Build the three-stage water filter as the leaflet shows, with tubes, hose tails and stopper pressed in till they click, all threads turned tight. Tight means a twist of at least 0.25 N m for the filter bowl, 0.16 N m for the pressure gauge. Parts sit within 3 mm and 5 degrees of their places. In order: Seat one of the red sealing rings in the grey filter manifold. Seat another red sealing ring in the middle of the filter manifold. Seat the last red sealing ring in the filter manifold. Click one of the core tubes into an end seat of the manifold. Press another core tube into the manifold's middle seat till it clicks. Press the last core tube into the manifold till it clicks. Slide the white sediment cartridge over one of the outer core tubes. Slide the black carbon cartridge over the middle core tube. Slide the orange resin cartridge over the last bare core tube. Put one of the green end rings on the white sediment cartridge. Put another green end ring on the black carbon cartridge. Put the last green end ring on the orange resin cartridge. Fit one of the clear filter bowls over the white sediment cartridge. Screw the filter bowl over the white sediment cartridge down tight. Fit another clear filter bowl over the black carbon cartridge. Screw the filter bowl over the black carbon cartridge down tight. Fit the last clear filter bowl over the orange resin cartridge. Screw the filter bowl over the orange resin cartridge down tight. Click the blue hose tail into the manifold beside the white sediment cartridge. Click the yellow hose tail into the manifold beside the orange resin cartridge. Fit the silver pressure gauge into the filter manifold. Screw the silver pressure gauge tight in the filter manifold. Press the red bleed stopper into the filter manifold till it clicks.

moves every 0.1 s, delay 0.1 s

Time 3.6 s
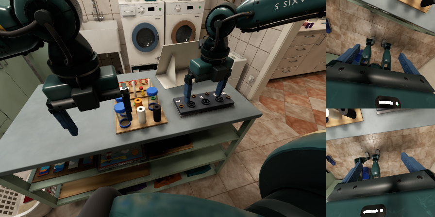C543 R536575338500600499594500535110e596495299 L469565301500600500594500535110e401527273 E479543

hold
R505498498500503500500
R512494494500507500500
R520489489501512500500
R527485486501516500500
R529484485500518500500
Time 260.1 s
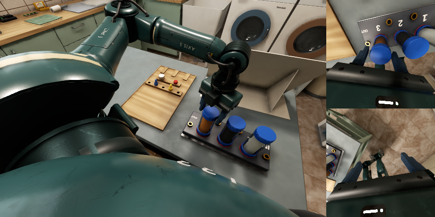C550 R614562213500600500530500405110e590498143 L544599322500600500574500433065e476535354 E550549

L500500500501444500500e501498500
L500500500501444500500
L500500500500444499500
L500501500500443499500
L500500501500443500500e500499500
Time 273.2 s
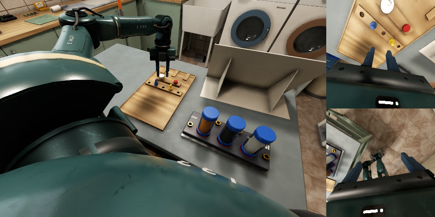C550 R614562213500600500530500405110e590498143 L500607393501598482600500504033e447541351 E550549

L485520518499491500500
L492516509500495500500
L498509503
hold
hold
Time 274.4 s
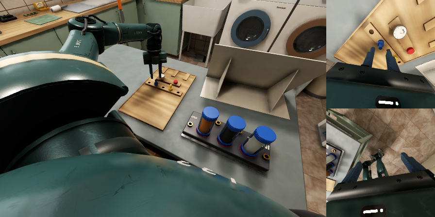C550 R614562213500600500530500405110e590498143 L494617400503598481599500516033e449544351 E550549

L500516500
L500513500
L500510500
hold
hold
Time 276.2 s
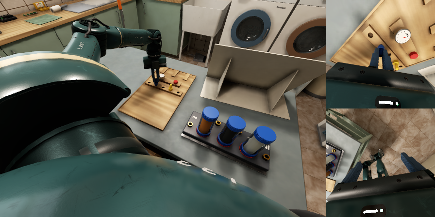C550 R614562213500600500530500405110e590498143 L494620399503598481599500516011e450545351 E550549

L518468486500507500500
L531472475500512500500
L540478468500516501500
L542483466499517500500
L544487465499518500500
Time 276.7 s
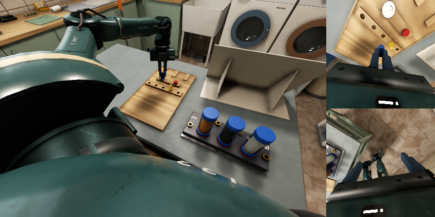C550 R614563213500600500530500405110e590498143 L505606390500598481600500500011e449540351 E550549

L544487465500517500500
L543487464500517500500e526492504
L542487463499517500500
L541487463499518500500
L542487462500518500500
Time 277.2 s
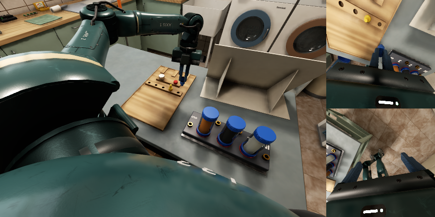C550 R614562213500600500530500405110e590498143 L528598371493598482595501469011e462537354 E550549

L541487461500518500500
L540487461500517499500
L539487461499517499500
L538487460499517500500e540490493
L538486459500518500500
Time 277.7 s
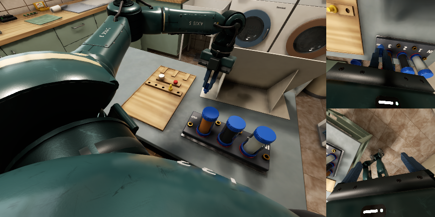C550 R614562213500600500530500405110e590498143 L549592351488598484580500440011e480534353 E550549

L537486459500518500500
L536487458500517500500
L536487457500517500500
L535487457500517499500
L535487456500518499500
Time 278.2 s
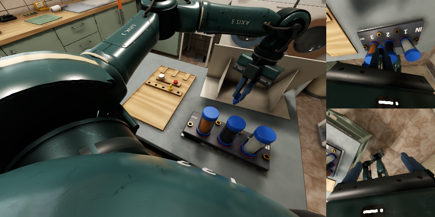C550 R614562213500600500530500405110e590498143 L570584326483598490555501416011e507529344 E550549

L534487456500518500500
L533487455500517500500
L533488455500517500500
L532493457500517500500e536494461
L526513466499513500500
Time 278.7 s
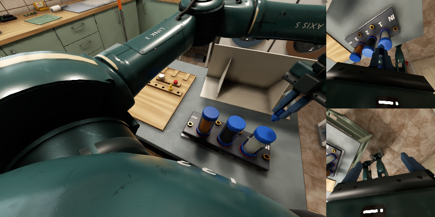C550 R614562213500600500530500405110e590498143 L587577303480598496525501403011e528526326 E550549

L517534477500508499500
L508551490500504499500
L503555498
L500554500
L500547500500500500500
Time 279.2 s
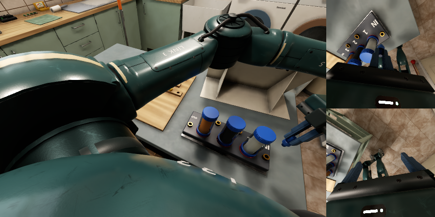C550 R614562213500600500530500405110e590498143 L594598294480598497515500401011e533539320 E550549

L500535500
L500523501
L500511500
hold
hold
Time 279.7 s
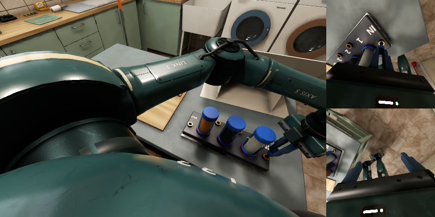C550 R614562213500600500530500405110e590498143 L594612294481598497515500401011e534545320 E550549

hold
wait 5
L499504501
L499509500
L500510500
L500508500
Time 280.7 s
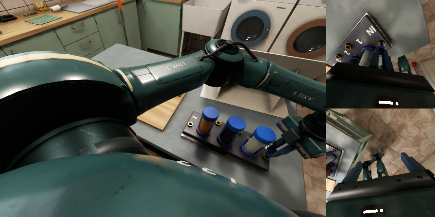C550 R614562213500600500530500405110e590498143 L593614294480598497515500401011e534546319 E550549

L500505500
hold
hold
hold
L500505500
L500510500
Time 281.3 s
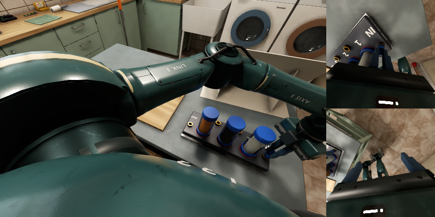C550 R614562213500600500530500405110e590498143 L593616295481598497515500401011e534547319 E550549

L500513500
L500514500
L500515501
hold
hold
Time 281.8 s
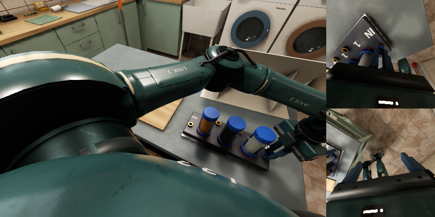C549 R614562213501600500530500405110e590498143 L594618295480598497515500401011e535548319 E550549

hold
L499510501
L500506500
L500503500
L500500500
L500499500
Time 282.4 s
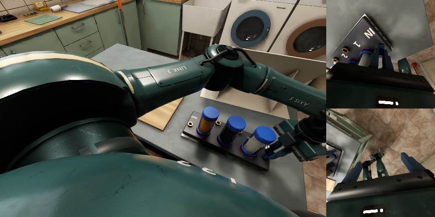C550 R614562213500600500530500405110e590498143 L594618294481598497515500401011e534548319 E550549

hold
hold
L500499500500500500513
hold
hold
hold
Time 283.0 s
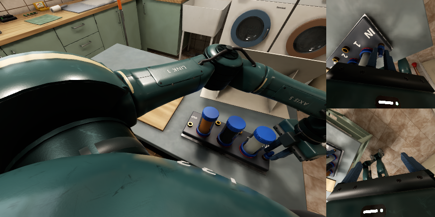C550 R614562213500600500530500405110e590498143 L594617294481598497515500401024e534548319 E550549

hold
hold
L500491500
L500480500
L500467500
L500457500
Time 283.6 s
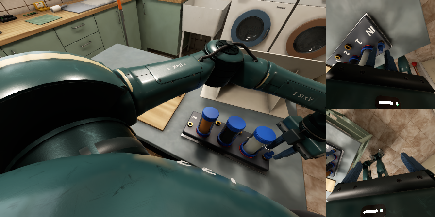C550 R614562213500600500530500405110e590498143 L593610294481598497515500401024e534544320 E550549

L500449500
L499446502
L491455514500495500500
L482470528500490500500
L475489541499485501500e471491532
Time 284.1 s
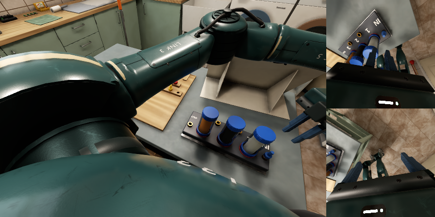C549 R614562213500600500530500405110e590498143 L590587300481598496521500402024e529532326 E550549

L472504546499484501503
L469511548500483500500
L468513547500483500500
L468512546500482500500
L467512545500482501500
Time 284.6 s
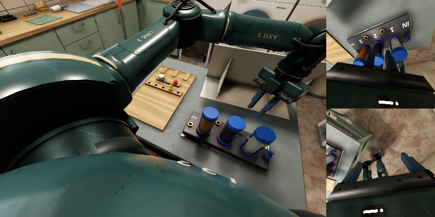C550 R614562213500600500530500405110e590498143 L575591324483598490550499413027e509533343 E550549

L466512545500483501500
L465512545500483500500
L464511544500483500500e459503515
L464511543500483500503e462502512
Re500501500 L463512542500483501500e463503509
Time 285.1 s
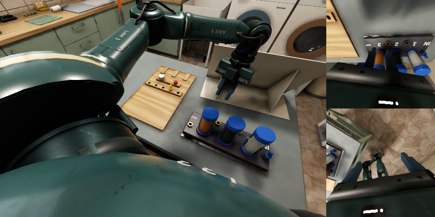C550 R614563213500600500530500405110e590498143 L556598348487598485574499433030e488537352 E550549

L462513541501482501500
L461511541501482500500
L461510540500483500500
L460512539500483500500
L460511538500483500500
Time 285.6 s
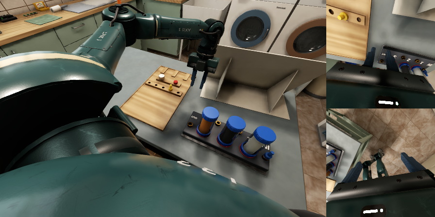C550 R614562213500600500530500405110e590498143 L538602367491598482590500457030e473538354 E550549

L458511538500483500500
L459512537500483500500
L463516532501485500500
L470519526501488501503
L481519517500493501500e496503499
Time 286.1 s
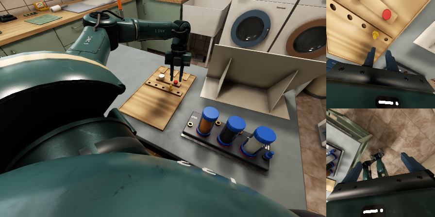C550 R614562213500600500530500405110e590498143 L516610387498598480599500487033e458542353 E550549

L491517508500497500500
L498509502
hold
hold
L501500500
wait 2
